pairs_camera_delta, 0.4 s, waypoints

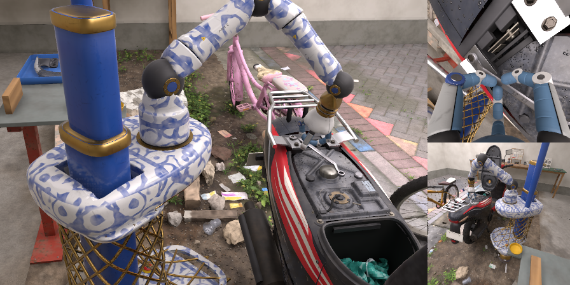R 295 7 1349, -21 66 72, 44 72 -53, 10, tips 0 -12 129, 13 5 132, -12 5 131. Base. Camera 705, 3 -87 -49

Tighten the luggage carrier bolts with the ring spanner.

position x=+1 y=-2 z=-2 rotation rx=-1.2 ry=+0.3 rz=-0.6 grip=-10 thumb thumb_x=+0 thumb_y=+2 thumb_z=+0 index index_x=-9 index_y=-3 index_z=-5 middle middle_x=+8 middle_y=-3 middle_z=-5 | base forward=+0 left=+0 turn_left=+0.0
